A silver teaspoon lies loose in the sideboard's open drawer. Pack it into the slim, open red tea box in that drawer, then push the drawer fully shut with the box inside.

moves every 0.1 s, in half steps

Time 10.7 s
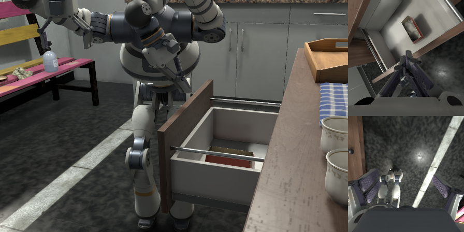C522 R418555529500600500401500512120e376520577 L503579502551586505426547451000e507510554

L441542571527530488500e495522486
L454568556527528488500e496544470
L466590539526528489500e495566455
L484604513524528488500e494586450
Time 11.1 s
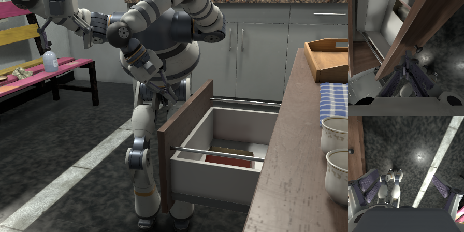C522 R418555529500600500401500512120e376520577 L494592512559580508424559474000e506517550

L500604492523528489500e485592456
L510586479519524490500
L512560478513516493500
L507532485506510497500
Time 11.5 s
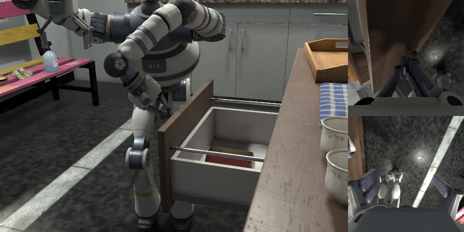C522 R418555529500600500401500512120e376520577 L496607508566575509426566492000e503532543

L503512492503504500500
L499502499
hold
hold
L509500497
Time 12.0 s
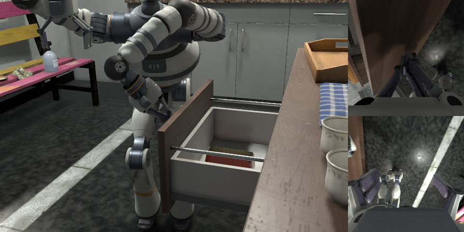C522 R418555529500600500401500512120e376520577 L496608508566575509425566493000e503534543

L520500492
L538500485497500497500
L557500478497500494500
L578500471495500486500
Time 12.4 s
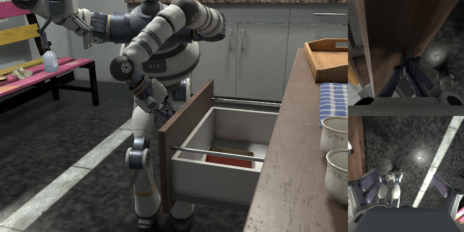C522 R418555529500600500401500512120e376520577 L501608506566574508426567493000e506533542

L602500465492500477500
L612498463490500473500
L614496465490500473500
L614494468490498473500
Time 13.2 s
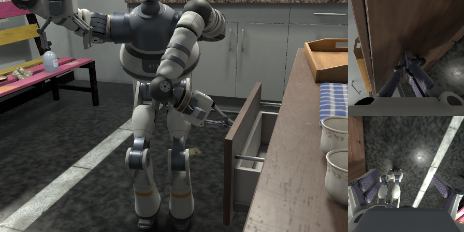C522 R418555529500600500401500512120e376520577 L538608494586552501449585485000e516535538

L614494470492500480500
L602494473493500484500
L587496474495500489500
L567498480
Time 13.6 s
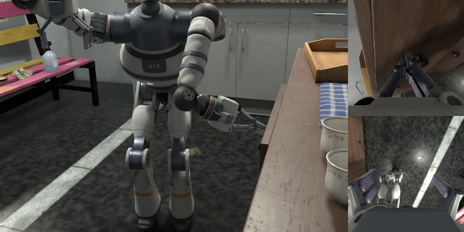C522 R418555529500600500401500512120e376520577 L559607488591540499460590480000e522538536

L550498485e530508493
L534498492
L526498495499498499500
L517498497
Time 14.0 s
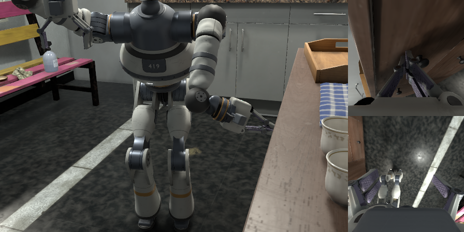C522 R418555529500600500401500512120e376520577 L565607486592540498461590480000e526539535

hold
hold
L500494503499498499540
L481488510500498497540
L453480521499498499540
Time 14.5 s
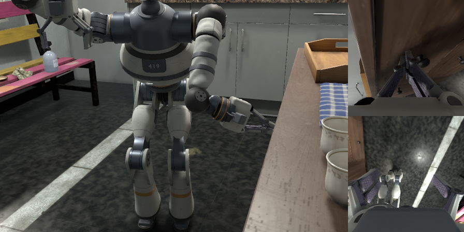C522 R419555529500600500401500512120e376520577 L564606487592539499461590480000e525538536

L427476529499500499540
L418472530500500500540
L419474531501498499540
L430478526500498500540
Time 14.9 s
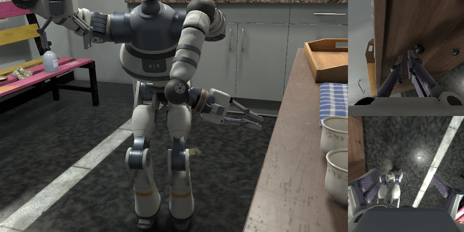C522 R418555529500600500401500512120e376520577 L552602491592539498461590480009e517533538

L449484519500498500540
L473490510500500500540
L490498504500500500540
L499500501500500500540
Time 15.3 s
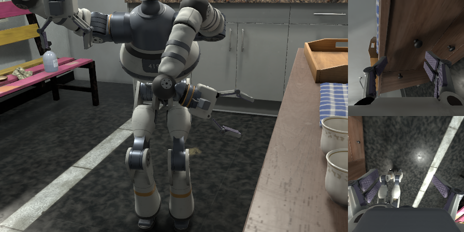C522 R418555529500600500401500512120e376520577 L543599495592539498462590479093e514531540

L500500500500498500527
hold
hold
hold
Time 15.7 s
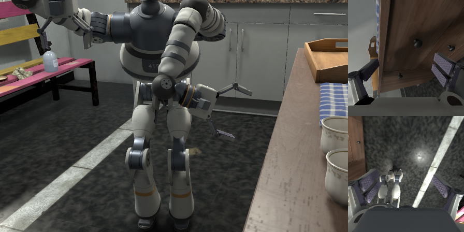C522 R418555529500600500401500512120e376520577 L543599495592539499462590479120e514532540

hold
hold
hold
hold
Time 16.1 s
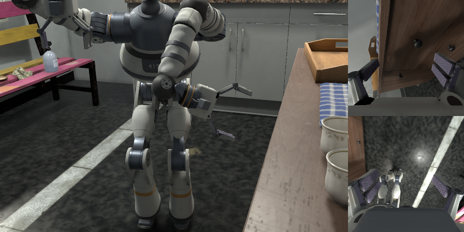C522 R418555529500600500401500512120e376520577 L543599495592539499462590479120e514532540

hold
hold
hold
hold
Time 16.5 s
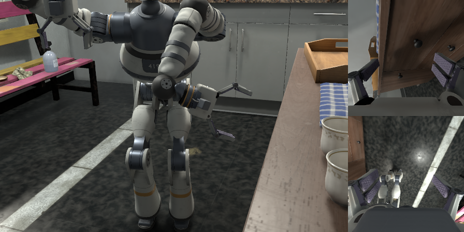C522 R418555529500600500401500512120e376520577 L543599495592539499462590479120e514532540

done
